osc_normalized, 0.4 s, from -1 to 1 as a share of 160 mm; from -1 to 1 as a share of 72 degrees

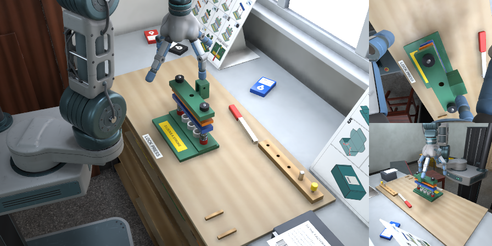R 475 125 220, -1 1 -100, 52 -85 -1, 142, tips 0 -82 158, 124 0 138, 0 78 159, -123 0 139. Base. Camera 217 -792 826, 21 72 -66, 96 -29 -2

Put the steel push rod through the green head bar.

[0.126, -0.194, 0.017, 0.002, 0.001, 0.091, -0.40, 0.000, 0.105, -0.002, 0.000, 0.000, 0.000, 0.000, -0.094, 0.001, 0.000, 0.000, 0.000, 0.001, 0.000, -0.001]
